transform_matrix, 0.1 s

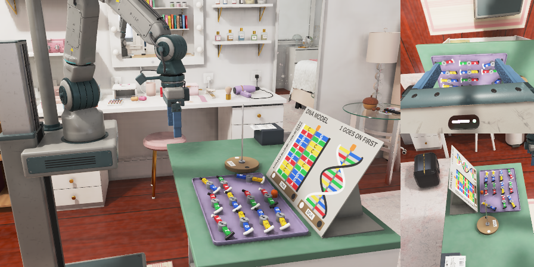R 343 -307 1028, 0 0 -100, 0 100 0, 110. Base. Camera 210 -1288 1319, 20 93 -30, 98 -21 -2
matrix: -1.000 0.000 0.003 0.343 0.000 1.000 -0.001 -0.307 -0.003 -0.001 -1.000 1.028; gripper: 0.110
base: 0.000 0.000 0.000

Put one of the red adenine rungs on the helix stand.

matrix: -1.000 0.000 0.000 0.346 0.000 1.000 0.000 -0.307 0.000 0.000 -1.000 1.027
base: 0.035 -0.001 -0.051
